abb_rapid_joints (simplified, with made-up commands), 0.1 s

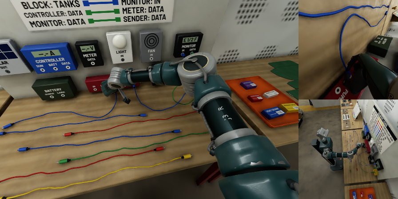R joints 94 11 -115 68 72 -33 -41, 729 55 32, 74 -27 -61, 0 91 -41, 3, tips 20 34 106, 21 58 108, 6 46 62, -10 43 56, -22 42 51. Torso joints 658. Base. Head -12 45. Camera 135 -19 522, 69 -15 -71, -21 -98 0
MoveAbsJ [94.4,11.1,-115.4,68.2,72.4,-32.7,-41.1], v10, fine, tool0;
g_MoveTo 2.6;
Set_thumb [19.8,34.0,106.0];
Set_index [21.4,57.6,108.1];
Set_middle [6.2,45.7,62.0];
Set_ring [-10.2,43.4,55.7];
Set_little [-22.0,41.6,50.5];
Set_torso [657.9];
Set_base [0.0,0.0,0.0];
Set_head [-12.0,44.9];

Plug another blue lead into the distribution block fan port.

MoveAbsJ [94.2,10.9,-115.3,67.6,72.8,-32.6,-41.7], v30, fine, tool0;
g_MoveTo 0.1;
Set_thumb [20.0,45.0,100.2];
Set_index [21.0,46.4,101.7];
Set_middle [6.3,45.8,61.2];
Set_ring [-10.4,43.5,55.5];
Set_little [-21.6,41.5,50.5];
Set_base [0.1,0.0,0.0];
